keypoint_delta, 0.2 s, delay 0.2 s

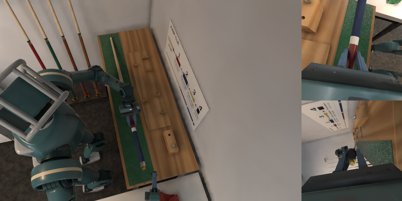R 78 1105 156, 2 10 99, 2 99 -10, 28. L -44 1122 442, 15 81 -56, -97 0 -25, 24. Base. Camera 1217, 5 88 47, 100 -5 0

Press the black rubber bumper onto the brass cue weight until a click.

R483497502501527496500473502 L499499500524500506479500494 B500500500
